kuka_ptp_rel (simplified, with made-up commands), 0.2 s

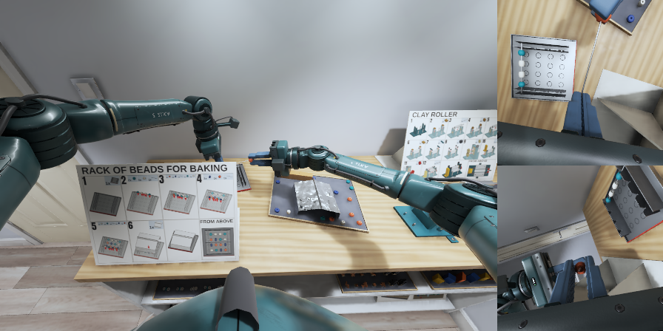R joints 64 38 -80 78 -32 29 9, 590 -39 186, 34 90 -26, -14 -23 -96, 16. L joints 96 17 -110 62 -67 68 -46, 582 71 170, 2 -21 -98, -100 -7 0, 1. Torso joints 485. Base. Camera 114 -4 571, 76 -3 -65, -4 -100 0

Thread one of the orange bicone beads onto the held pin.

R: PTP_REL {A1 0.04, A2 -3.12, A3 -1.17, A4 -0.44, A5 -0.92, A6 -2.89, A7 0.83}
R: GRIP(13.1)
L: GRIP(0.0)
